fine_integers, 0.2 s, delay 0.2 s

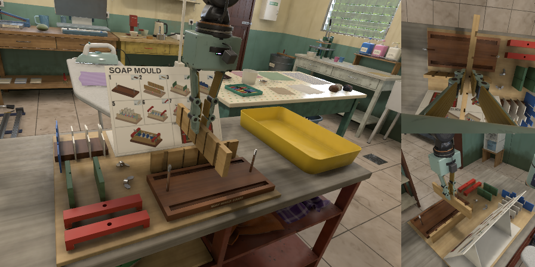R 891 -234 194, 0 0 -100, -100 3 0, 15. Camera 562 -785 484, 46 77 -45, 88 -46 13
89080,-23376,19401,21844,-22546,-30,1540

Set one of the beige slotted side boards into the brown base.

89802,-27114,20184,13724,-28174,3,893
